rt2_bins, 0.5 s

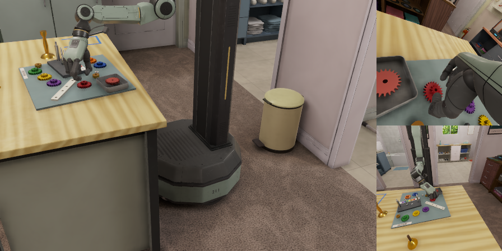R 565 82 783, -5 5 -100, 70 72 0, 22, tips 22 28 129, 23 85 130, 8 53 90, -14 48 80. Base. Camera 823 1520 1418, -40 -75 -52, -89 45 2

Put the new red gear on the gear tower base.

0 129 128 124 128 128 98 206 128 128 128 128 128 128 128 128 128 128 128 128 128 128 128
